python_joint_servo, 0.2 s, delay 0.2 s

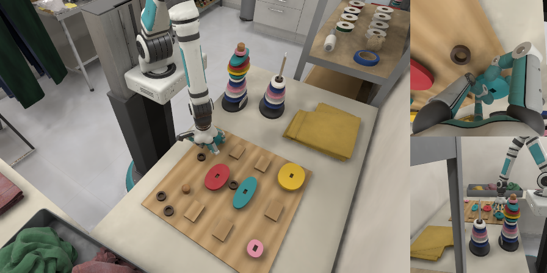R joints 23 24 140 19 19 -131, 362 -95 34, 0 12 -99, 0 99 12, 100, tips 0 28 100, 26 -8 108, 41 56 146, -45 61 146, -26 -8 108. Torso joints 690. Base. Camera 719 -626 842, -37 54 -76, 83 56 0
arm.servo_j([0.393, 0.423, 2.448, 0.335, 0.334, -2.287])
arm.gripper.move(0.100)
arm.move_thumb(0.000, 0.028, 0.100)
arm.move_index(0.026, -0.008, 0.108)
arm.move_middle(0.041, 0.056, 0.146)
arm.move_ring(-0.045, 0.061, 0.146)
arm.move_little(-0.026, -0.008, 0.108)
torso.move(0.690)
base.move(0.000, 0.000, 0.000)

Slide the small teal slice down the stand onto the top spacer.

arm.servo_j([0.345, 0.236, 2.460, 0.237, 0.506, -2.139])
arm.gripper.move(0.085)
arm.move_index(0.025, -0.008, 0.109)
arm.move_middle(0.030, 0.054, 0.147)
arm.move_ring(-0.034, 0.059, 0.148)
arm.move_little(-0.025, -0.008, 0.109)
